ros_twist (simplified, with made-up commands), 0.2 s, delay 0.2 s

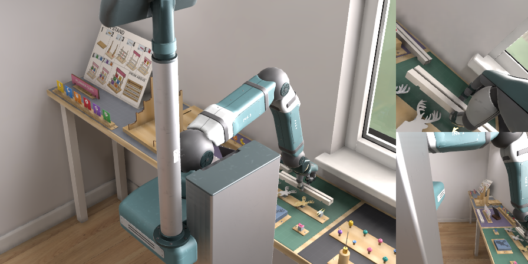R 127 -598 869, 5 -4 -100, 2 -100 4, 11, tips 16 28 124, 16 64 125, 6 44 66. Base. Camera -947 876 2245, 63 -56 -54, -67 -74 -1

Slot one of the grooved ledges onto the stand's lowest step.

twist: {linear: {x: -0.023, y: 0.178, z: 0.126}, angular: {x: 0.00, y: 0.00, z: 0.00}}
gripper: {position: 0.000}
thumb: {thumb_x: 0.000, thumb_y: 0.000, thumb_z: 0.000}
index: {index_x: 0.000, index_y: 0.000, index_z: 0.000}
middle: {middle_x: 0.000, middle_y: 0.000, middle_z: 0.000}
cmd_vel: {linear: {x: 0.000, y: 0.000}, angular: {z: 0.00}}
